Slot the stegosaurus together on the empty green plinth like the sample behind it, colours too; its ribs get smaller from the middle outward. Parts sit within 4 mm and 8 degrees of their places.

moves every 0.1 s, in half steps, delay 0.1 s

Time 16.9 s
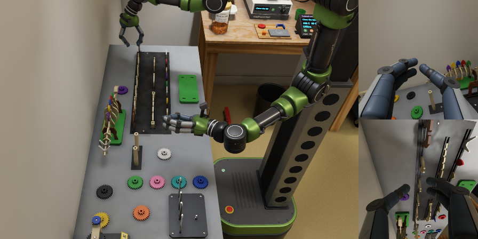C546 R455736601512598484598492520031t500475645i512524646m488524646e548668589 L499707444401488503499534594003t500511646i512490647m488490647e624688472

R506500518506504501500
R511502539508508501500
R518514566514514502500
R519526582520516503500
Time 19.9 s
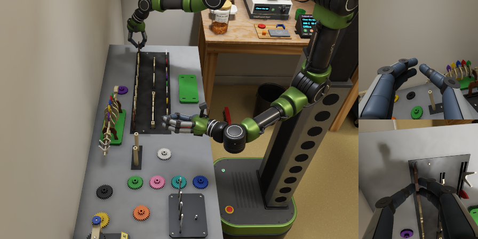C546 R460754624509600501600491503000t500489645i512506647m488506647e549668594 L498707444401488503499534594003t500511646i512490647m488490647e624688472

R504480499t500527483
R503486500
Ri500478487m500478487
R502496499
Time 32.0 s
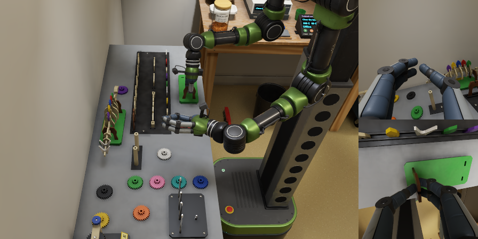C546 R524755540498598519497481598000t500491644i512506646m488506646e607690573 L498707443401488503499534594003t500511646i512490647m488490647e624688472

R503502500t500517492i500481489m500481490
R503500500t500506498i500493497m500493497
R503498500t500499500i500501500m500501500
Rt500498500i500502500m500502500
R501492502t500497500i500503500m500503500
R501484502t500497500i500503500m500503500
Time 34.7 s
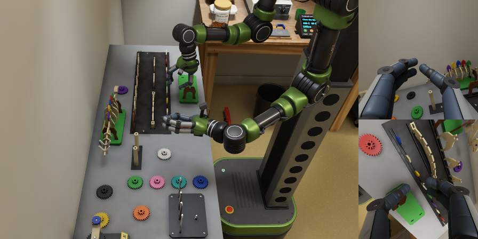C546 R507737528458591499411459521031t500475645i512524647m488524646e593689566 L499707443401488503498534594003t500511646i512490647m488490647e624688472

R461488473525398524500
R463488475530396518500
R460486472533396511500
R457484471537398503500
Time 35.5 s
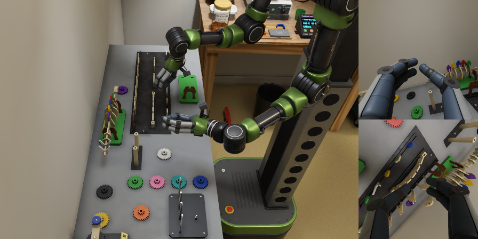C546 R491733517467592479463467413031t500475645i512524647m488524646e577684556 L498707443401488503499534594003t500511646i512490647m488490647e624688472

R450482467535400480500
R451482466527398483500
R452482468519394489500
R454482469511392492500
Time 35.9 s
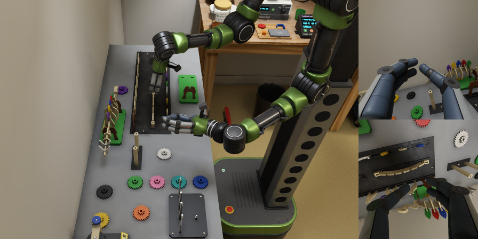C546 R484731512486598483509484402031t500475645i512524647m488524646e566678548 L498707443401488503499534594003t500511646i512490647m488490647e624688472

R452484470506392498500
R452484470501392502500
R452484470501392504500
R451484469499390506500
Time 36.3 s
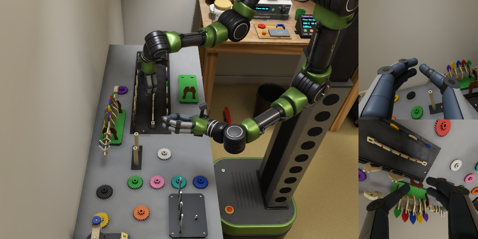C546 R475728506501598482570487430031t500475645i512524647m488524646e561675546 L498707443401488503499534594003t500511646i512490647m488490647e624688472

R450484467500390510500
R450490467497394512500
R457518471495408511500
R468552479493424507500
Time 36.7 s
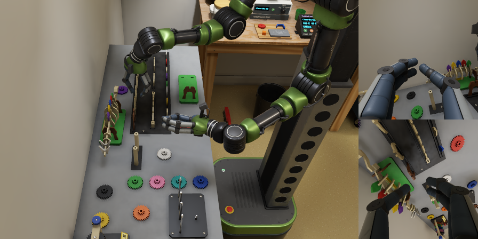C546 R466727500507598484598490483031t500475645i512524647m488524646e556672546 L498707443401488503499534594003t500511646i512490647m488490647e624688472

R482580488495450503500
R493590497
R501582502497492500500
R504566502
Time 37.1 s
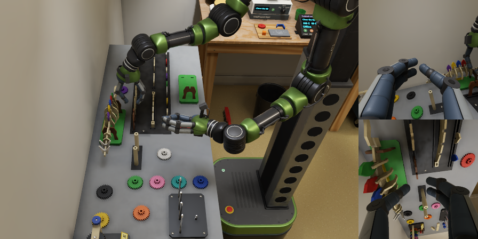C546 R464741498509598484600491505031t500475645i512524647m488524646e552669546 L498707443401488503499534594003t500511646i512490647m488490647e624688472

R504540502
hold
hold
hold
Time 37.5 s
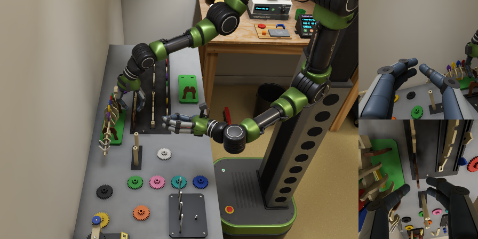C546 R464746498509598483600491505031t500475645i512524647m488524646e551668545 L498707443401488503499534594003t500511646i512490647m488490647e624688472

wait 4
R501498502
hold
hold
hold
R504508502t500504500i500496500m500496500
R504520502498500501500i500495500
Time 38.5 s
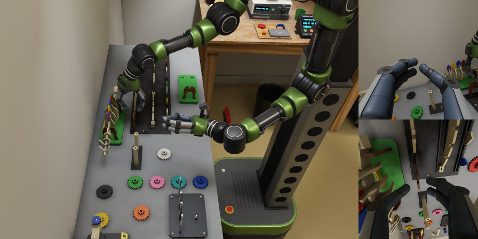C546 R464746498509598483600491504030t500476645i512523647m488523646e551668545 L498707443401488503499534594003t500511646i512490647m488490647e624688472

R504532502t500504500m500496500
R503536500t500504500i500495500m500496500
R503532500t500504500i500495500m500496500
R504526502t500504500i500495500m500496500
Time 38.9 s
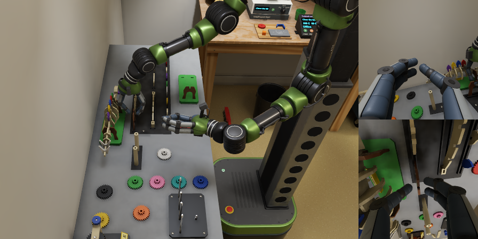C546 R464752498509598483600491504019t500481645i512517647m488518646e549666545 L498707443401488503499534594003t500511646i512490647m488490647e624688472

R504516502t500504500i500495500m500496500
Rt500504500i500495500m500496500
Rt500504500i500495500m500496500
Rt500504500i500495500m500496500
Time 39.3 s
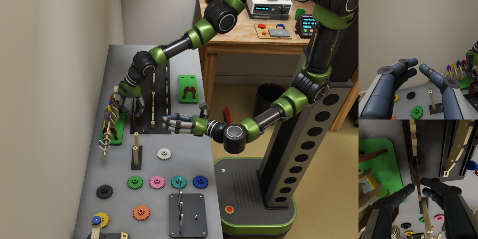C546 R464754498509598483600491504009t500486645i512512647m488514646e549665544 L498707443401488503499534594003t500511646i512490647m488490647e624688472

Rt500504500i500495500m500496500
Rt500504500i500495500m500495500
R501494502t500504500i500495500m500495500
R501490502t500499500i500500499m500495500
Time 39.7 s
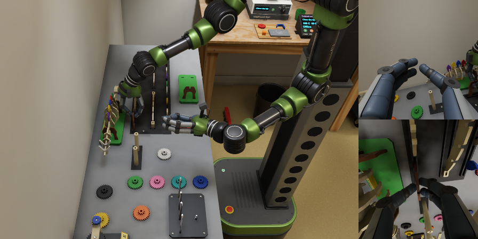C546 R464754498509598483600492504002t500489646i512508647m488509647e549665544 L498707443401488503499534594003t500511646i512490647m488490647e624688472

R501482502t500501500i500498499m500499500
R504476502t500513494i500489495m500492496
R504480502t500524487i500481491m500485492
R504488502t500530480i500475486m500478487
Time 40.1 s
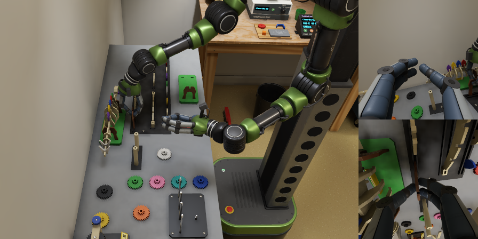C546 R464751498509598483600492504000t500491645i512507647m488508646e550667545 L498707443401488503499534594003t500511646i512490647m488490647e624688472

Rt500529482i500476487
Rt500527483
hold
Rt500526484m500477487
R504482502
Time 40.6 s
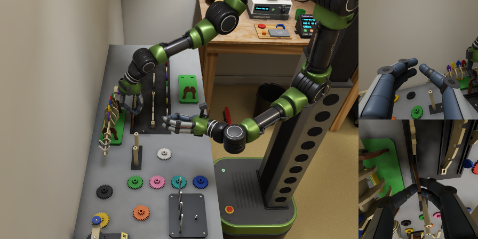C546 R464751498509598483600492504000t500492644i512507647m488508646e550667545 L498707443401488503499534594003t500511646i512490647m488490647e624688472

R504454502
R504418502
R502388503
R515390521500512497500
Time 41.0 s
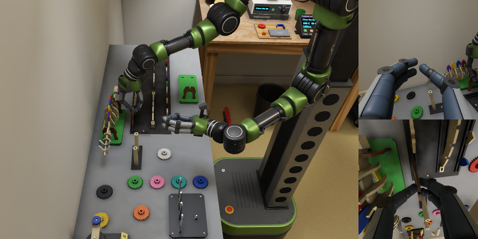C546 R464743498509598483600492504000t500492644i512507647m488508646e553670546 L498707443401488503499534594003t500511646i512490647m488490647e624688472

R538418557503528493500
R561458589503546488500
R576488613503558483500
R582504621502562482500
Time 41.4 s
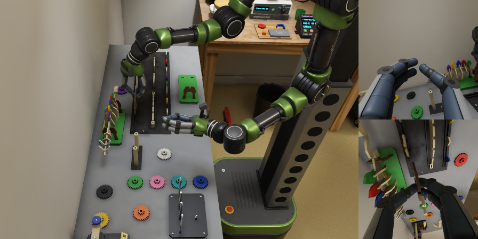C546 R470730507510598482599488488000t500492644i512507647m488508646e562677553 L498707443401488503499534594003t500511646i512490647m488490647e624688472

R582512626500564480500
R583514627499564481500
R583516627498566480500
R585520626496566481500
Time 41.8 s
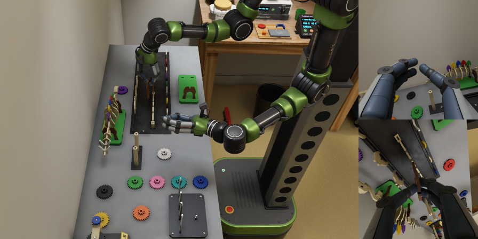C546 R483732528512597477586478454000t500492644i512507647m488508646e574684562 L498707443401488503499534594003t500511646i512490647m488490647e624688472

R584522624494564482500
R584522624493564483500
R584522624493564483500
R585526623491564484500
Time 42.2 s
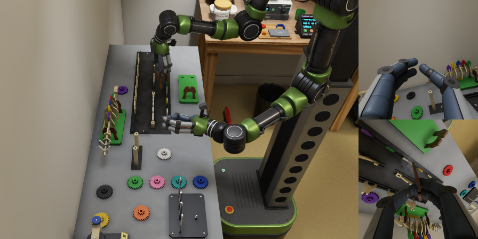C546 R497735548512594469561468427000t500492644i512507647m488508646e587688569 L498707443401488503499534594003t500511646i512490647m488490647e624688472

R584530622490562485500
R583534620488562487500
R582534618487562489500
R576534610487558489500
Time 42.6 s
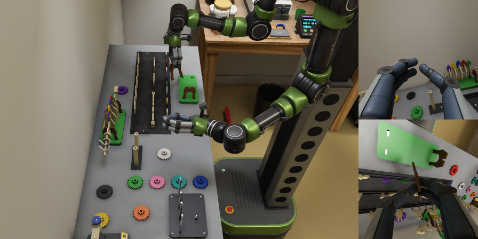C546 R510740568506591459528459413000t500492644i512507647m488508646e599689573 L498707443401488503499534594003t500511646i512490647m488490647e624688472

R570536598490550493500
R553540575491538494500
R535548546495524496500t500525485i500475486m500476486
R518542522
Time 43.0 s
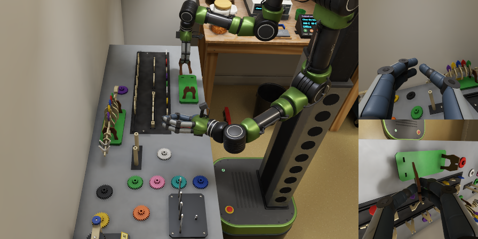C546 R520746584498588452502452412000t500492644i512507647m488508646e605690572 L498707444401488503499534594003t500511646i512490647m488490647e624688472

R507528507
hold
hold
hold
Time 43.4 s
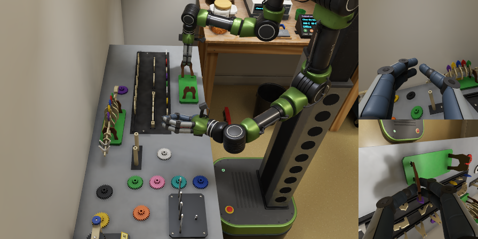C546 R521751585497588452499452412000t500492644i512507647m488507646e606690572 L498707443401488503499534594003t500511646i512490647m488490647e624688472

hold
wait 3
R500498497
hold
R502498499
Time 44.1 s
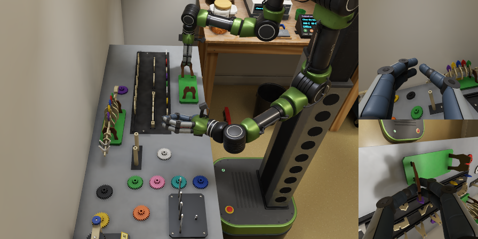C546 R521751585497588452499452412000t500492644i512507647m488507646e606690572 L498707444401488503499534594003t500511646i512490647m488490647e624688472

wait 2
R503502500
R504504502
R505504504
R503504505
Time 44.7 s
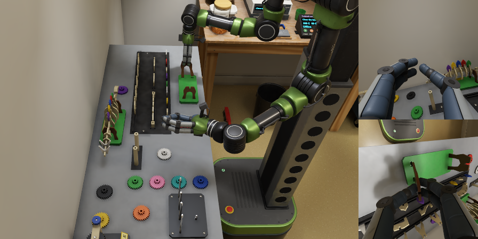C546 R521751585497588452499452412000t500492644i512507647m488507646e606690572 L498707444401488503499534594003t500511646i512490647m488490647e624688472

R499502506
R497500507
R496500508
R497500507501502502500
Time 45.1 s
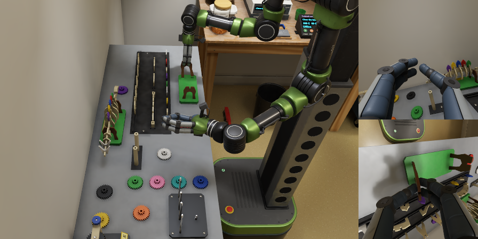C546 R521752586497588452499452412000t500492644i512507646m488507646e605690572 L498707443401488503499534594003t500511646i512490647m488490647e624688472

R504500502506504505500
R511500495513506511500
R516500488519508516500
R517500483522508521500
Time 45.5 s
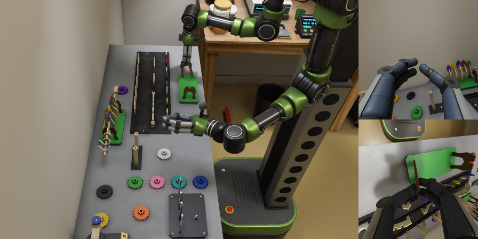C546 R521752586493589456499455410000t500492644i512507646m488507646e609690571 L498707444401488503499534594003t500511646i512490647m488490647e624688472

R517500483522504521500
R516500484520500518500
R510500486521496512500
R505500487522492507500
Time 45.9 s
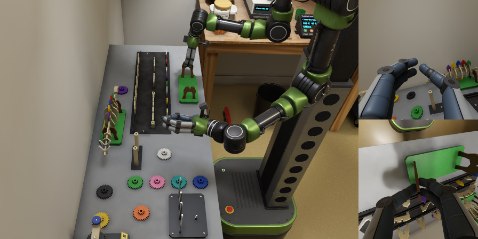C546 R524752584483593467501467406000t500492644i512507646m488507646e619689570 L499707443401488503498534594003t500511646i512490647m488490647e624688472

R501500484524494503500
R502500482524496500500t500525486m500476486
R502502482522500499500
R503502483516502498500
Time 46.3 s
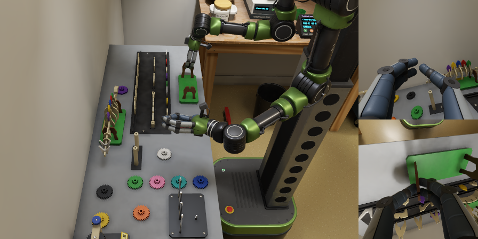C546 R524752581482596481504481402000t500491644i512507646m488507646e621688572 L498707443401488503499534594003t500511646i512490647m488490647e624688472

hold
R501502494503502500500
hold
hold
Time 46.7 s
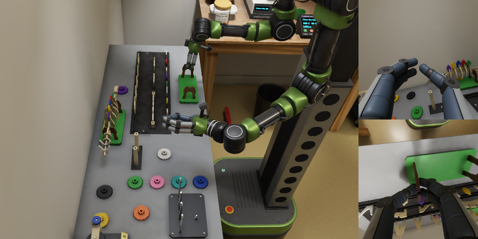C546 R524753580482597485503485401000t500491644i512507646m488507646e621689572 L498707443401488503499534594003t500511646i512490647m488490647e624688472

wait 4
R502502499
hold
hold
hold
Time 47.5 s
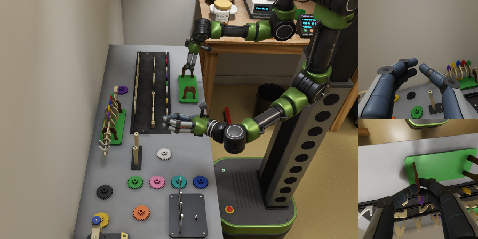C546 R524753580482597485503485401000t500491644i512507646m488507646e621689572 L498707443401488503499534594003t500511646i512490647m488490647e624688472

R503502500503500500500
R502506499
R503508498503500500500
R503510498503500500500
R502510499
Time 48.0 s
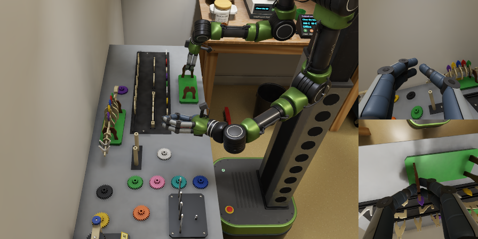C546 R524754580482597486503487401000t500491644i512507646m488507646e621688573 L498707443401488503499534594003t500511646i512490647m488490647e624688472

R502510499503502500500
hold
hold
hold
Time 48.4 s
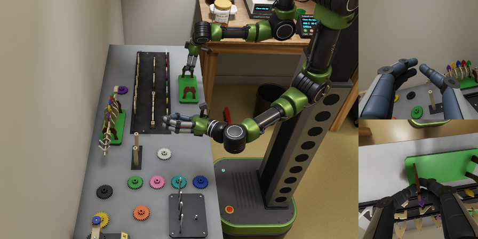C546 R524755579481597488502488401000t500491644i512506646m488507646e621689573 L498707443401488503499534594003t500511646i512490647m488490647e624688472

hold
Rt500513494i500487494m500487494
R503502500t500499500i500499500m500499500
R503500500t500499500i500501500m500501500
Rt500498500i500503500m500503500
R501494502t500497500i500504500m500504500
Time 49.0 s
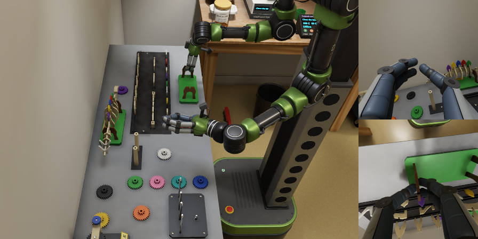C546 R524755579481597488502488401002t500489645i512508647m488508646e621689573 L498707443401488503499534594003t500511646i512490647m488490647e624688472

R501484502t500497500i500504500m500504500
R501468502t500497500
R502456499i500504500m500503500
R502456499
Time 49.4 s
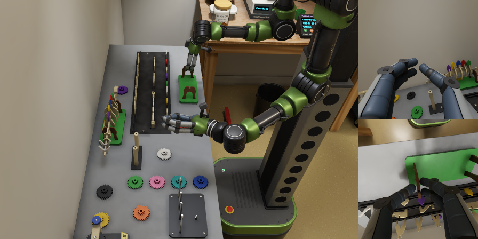C546 R524752580481597488502488401009t500486645i512512647m488512646e621688573 L498707443401488503499534594003t500511646i512490647m488490647e624688472

R502464499t500499501
R503478500m500501501
Ri500501500
hold
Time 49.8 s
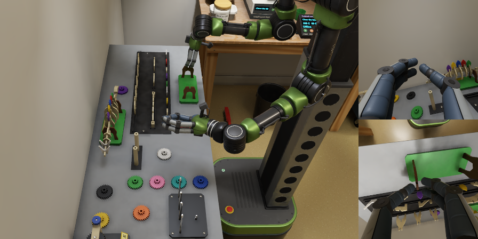C546 R524746579481597488502488401013t500484646i512514647m488514646e621688573 L498707443401488503499534594003t500511646i512490647m488490647e624688472

hold
R491482487502490499500t500496500i500504500m500504500
R479466471501476494500t500491500i500509500m500509500
R457468440503454490500
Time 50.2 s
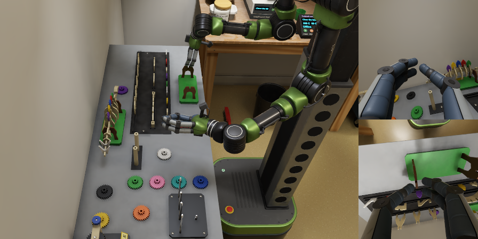C546 R523744578483598487507488401019t500481646i512518647m488518647e620689573 L498707443401488503499534594003t500511646i512490647m488490647e624688472

R440484415504434485500
R424500397507420483500
R419508390510412483500
R419512386511410485500
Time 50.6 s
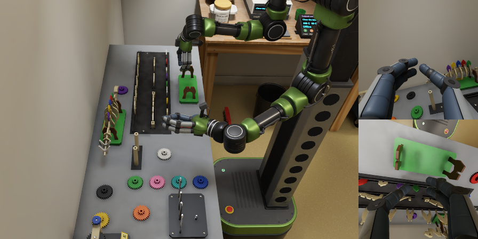C546 R512743563498599487545489411031t500475646i512524647m488523647e605690572 L498707443401488503498534594003t500511646i512490647m488490647e624688472

R419514386512410486500
R420514385513410488500
R423514385515412490500
R424514387517412493500
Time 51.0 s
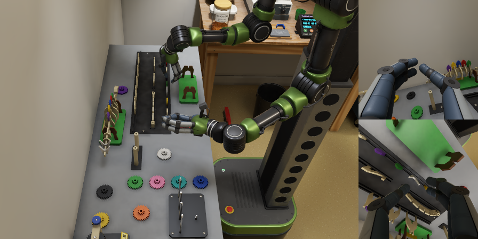C546 R499745544510599498583490445031t500475646i512524647m488523647e588688566 L498707443401488503498534594003t500511646i512490647m488490647e624688472

R425514391518414494500
R431512400516422498500
R441514414514432500500
R459522436510450500500
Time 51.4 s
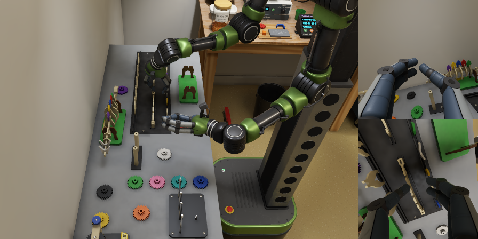C546 R487748527511599513599491487031t500475646i512524647m488523647e575683556 L498707443401488503498534594003t500511646i512490647m488490647e624688472

R475528459506466501500
R488524479
hold
hold
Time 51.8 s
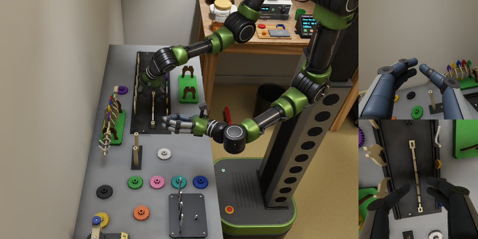C546 R483752521508598518600491501031t500475646i512524647m488523647e571681553 L498707443401488503499534594003t500511646i512490647m488490647e624688472

hold
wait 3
R502498503
hold
hold
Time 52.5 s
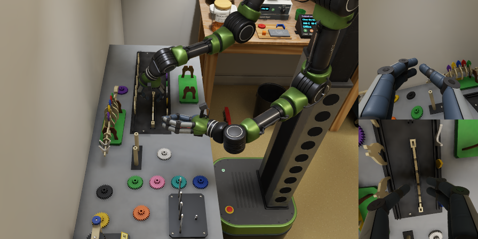C546 R483752521508598517600491501031t500475646i512524647m488523647e571681553 L498707443401488503499534594003t500511646i512490647m488490647e624688472

R501498502
hold
R501498502
hold
R501504502t500506500i500495500m500494500
R503514500
R503526500501500502500t500506500i500495500m500494500
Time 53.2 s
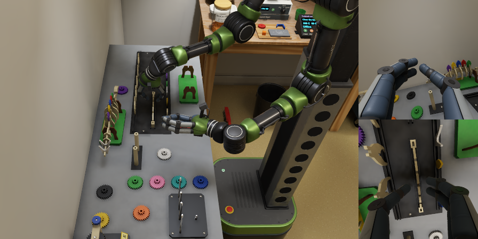C546 R483753521508598517600491501024t500479646i512521647m488520647e571681553 L498707443401488503499534594003t500511646i512490647m488490647e624688472

R504534499t500506500i500495500m500494500
R504536499t500506500i500495500m500494500
R504530499t500506500i500495500m500494500
R503522500t500506500i500495500m500494500
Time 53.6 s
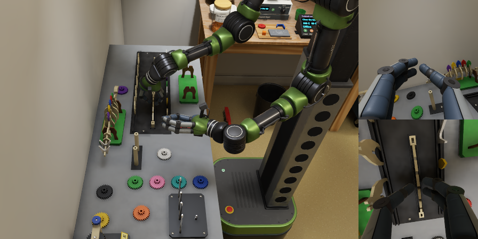C546 R483758521508598518600492501011t500486646i512515647m488513647e570680552 L498707443401488503499534594003t500511646i512490647m488490647e624688472

Rt500506500i500495500m500494500
Rt500506500i500495500m500494500
Rt500503500i500495500m500494500
Rt500500499i500494500m500499499
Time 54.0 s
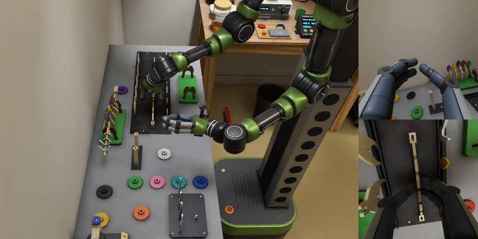C546 R483760521508598518600492501002t500491646i512510647m488509648e569680552 L498707443401488503499534594003t500511646i512490647m488490647e624688472

Rt500503498i500499499m500496498
R501498502t500514494i500492496m500488495
R501494502t500524487i500485492m500481491
R501486502t500530482i500478489m500475487
